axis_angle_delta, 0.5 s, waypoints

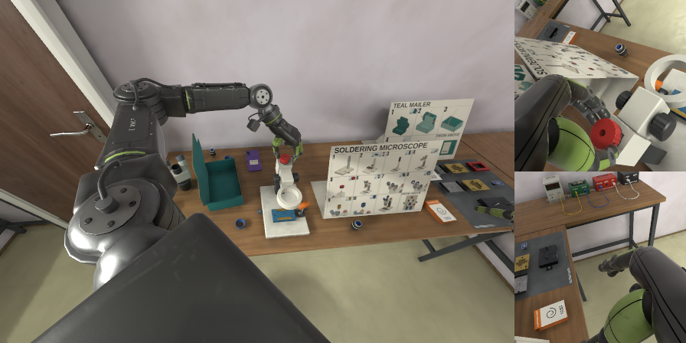R 633 -281 272, 66 17 -73, 25 -97 0, 96, tips 15 -11 123, 23 103 125, 7 105 125, -10 40 66, -21 39 59. L 465 274 236, 0 -1 -100, -40 92 0, 30, tips 16 -24 124, 24 -68 125, 6 -69 125, -10 -43 56, -22 -42 51. Base. Head 43 50. Camera 80 54 668, 48 44 -76, 68 -74 0

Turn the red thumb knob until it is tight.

right position: 0.0 0.0 0.0; thumb: 0.0 -0.1 0.1; index: 0.0 0.2 0.0; middle: 0.0 0.0 0.0; ring: 0.0 0.0 0.0; little: 0.0 0.0 -0.1
left position: 0.1 0.0 0.1; rotation: 0.01 -0.01 -1.00 59.6; gripper: 1.4; thumb: -0.1 -1.6 -0.4; index: -0.1 1.0 -0.2; middle: 0.0 0.8 -0.2; ring: 0.0 0.0 0.0; little: 0.1 0.1 0.1
base: 0.0 0.0 0.0
